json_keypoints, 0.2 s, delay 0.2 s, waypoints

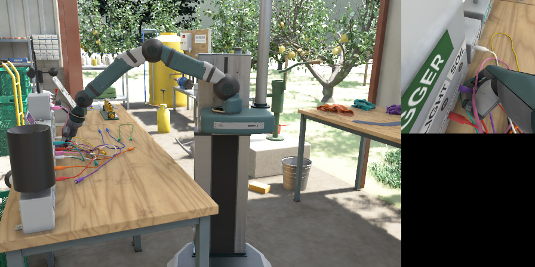R 104 -706 30, 61 -31 -73, -79 -25 -55, 0, tips 15 40 104, 18 60 106, 7 45 62. Base. Camera 1569 -142 482, -97 2 -25, 2 100 1
{"arm": {"points": [31.0, -668.2, 117.8, 111.8, -703.3, 35.6, 95.9, -708.3, 24.5], "thumb": [15.4, 40.0, 103.9], "index": [18.3, 60.0, 106.1], "middle": [6.6, 44.7, 62.4]}, "base": [0.0, 0.0, 0.000]}

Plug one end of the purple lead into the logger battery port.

{"arm": {"points": [32.9, -670.3, 117.7, 113.7, -705.3, 35.6, 97.8, -710.4, 24.6], "thumb": [20.7, 57.0, 92.8], "index": [22.3, 41.0, 95.1], "middle": [6.6, 44.2, 65.4]}, "base": [0.1, 0.0, 0.001]}
